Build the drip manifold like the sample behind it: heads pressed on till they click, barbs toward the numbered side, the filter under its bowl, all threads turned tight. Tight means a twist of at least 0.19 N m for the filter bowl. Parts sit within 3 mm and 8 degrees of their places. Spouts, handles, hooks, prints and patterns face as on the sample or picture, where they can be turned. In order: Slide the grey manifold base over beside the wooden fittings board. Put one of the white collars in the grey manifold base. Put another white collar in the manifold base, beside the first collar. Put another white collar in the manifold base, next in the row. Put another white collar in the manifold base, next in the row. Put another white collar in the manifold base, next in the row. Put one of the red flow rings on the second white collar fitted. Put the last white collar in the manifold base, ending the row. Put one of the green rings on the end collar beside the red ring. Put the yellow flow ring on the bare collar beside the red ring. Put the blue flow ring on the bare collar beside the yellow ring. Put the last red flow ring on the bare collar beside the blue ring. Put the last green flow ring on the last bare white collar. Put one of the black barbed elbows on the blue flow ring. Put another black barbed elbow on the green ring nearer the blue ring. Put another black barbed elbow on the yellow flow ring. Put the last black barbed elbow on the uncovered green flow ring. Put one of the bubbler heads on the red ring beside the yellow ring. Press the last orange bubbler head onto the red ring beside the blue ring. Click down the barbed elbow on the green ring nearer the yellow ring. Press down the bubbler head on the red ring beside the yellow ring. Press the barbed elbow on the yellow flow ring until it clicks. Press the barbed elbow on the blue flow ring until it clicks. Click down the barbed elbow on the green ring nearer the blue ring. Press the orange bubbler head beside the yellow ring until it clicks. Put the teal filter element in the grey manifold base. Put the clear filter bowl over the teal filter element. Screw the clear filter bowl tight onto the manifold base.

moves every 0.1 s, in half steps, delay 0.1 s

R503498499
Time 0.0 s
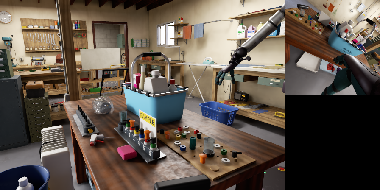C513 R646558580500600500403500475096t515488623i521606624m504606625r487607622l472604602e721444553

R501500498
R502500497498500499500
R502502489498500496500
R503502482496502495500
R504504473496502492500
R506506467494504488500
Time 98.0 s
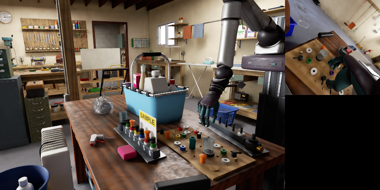C513 R572579454501600500419501441038t515521624i524573626m507573625r490540566l479539559e605441484

R373498497499518502500
R382498499499516502500
R393500499499516502500
R413510499500512500500
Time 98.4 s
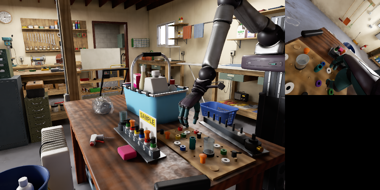C513 R550580453500600500413500450038t515521624i524573626m507573625r490540566l479539559e601445487

R435522499500510500500
R457538499
R474550502499504502500
R487556501
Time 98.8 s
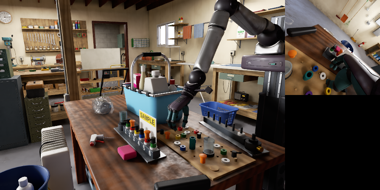C513 R539584452501600500411501455038t515521624i524573626m507573625r490540566l479539559e598452487

R496556502
R500548500
R502536501
R502522501
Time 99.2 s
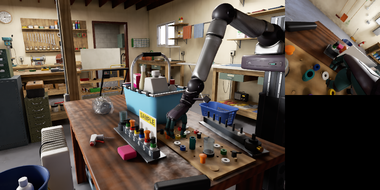C513 R538592452500600500410500455038t515521624i524573626m507573625r490540566l479539559e595461486

R501512503
hold
hold
R502498501
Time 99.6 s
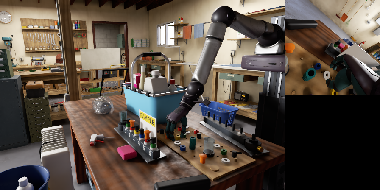C513 R538596452500600500410500455038t515521624i524573626m507573625r490540566l479539559e595464486

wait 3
R503506502
R506514502501500503500
R506524502
R504528501
R503528499
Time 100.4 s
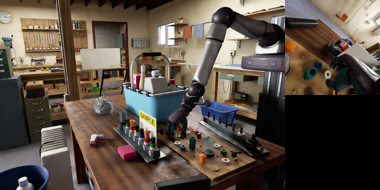C513 R538598452499600500411499455038t515521624i524573626m507573625r490540566l479539559e595466484

R502522501
R502514501
hold
hold
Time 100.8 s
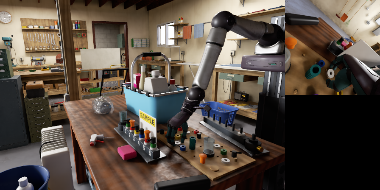C513 R538602452499600500410499455038t515520624i524573626m507573625r490540566l479539559e594470484

hold
Rt500505500i500494500m500495500
R498500499
Ri500494500m500495500
R497502498t500506500i500494500m500495500
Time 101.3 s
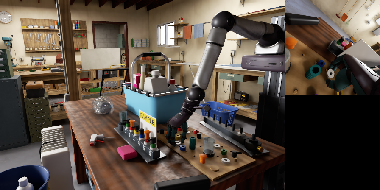C513 R538602452499600500410499455034t515521625i524569626m507569625r490540566l479539559e594470484

Rt500506500i500494500m500495500
Rt500507500i500494500m500495500
R499498502t500509499i500494500m500495500
R499492502t500510499i500493500m500495500
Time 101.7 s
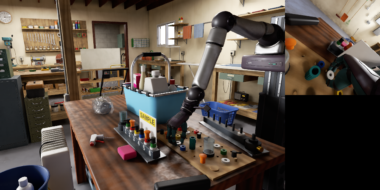C513 R538602452499600500410499455027t515521625i524562626m507563625r490540566l479539559e594470484

R502474501t500507498i499497499m500499499
R508452503t501511498i498495498m499496498r500500499l500500499
R523428506499496502500t502514497i498494497m499494497r500500497l500500497
R539414510500492500500
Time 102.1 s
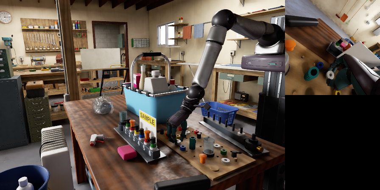C513 R538600452499600500410499455024t514523625i524560626m507563626r490540566l479539559e595467484

R563408514498486499500r500500497l501500497
R584410519499480497500r500500497
R604422526501476498500t502515497i499493498r500500497l501501498
R616434526501472498500t502516496i499492497m500493497r500500497l500500498
